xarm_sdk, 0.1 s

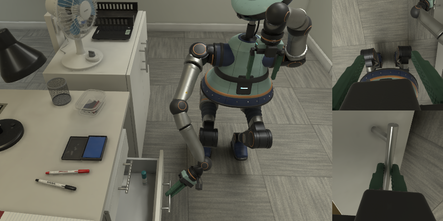R 542 -361 366, 34 -70 -63, 0 67 -75, 12. L 410 -34 959, 0 0 -100, 0 -100 0, 80. Camera 1248 -343 1514, -75 -3 -66, -4 100 -1
right.set_servo_cartesian([541.8, -360.8, 366.1, -130.0, 13.2, -165.2])
right.set_gripper_position(125)
left.set_servo_cartesian([409.7, -33.7, 959.4, 180.0, 0.0, 0.0])
left.set_gripper_position(850)

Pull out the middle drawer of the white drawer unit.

right.set_servo_cartesian([541.0, -314.8, 366.2, -130.3, 13.4, -165.3])
right.set_gripper_position(0)
left.set_servo_cartesian([409.6, -33.7, 959.5, 179.9, -0.1, 0.0])
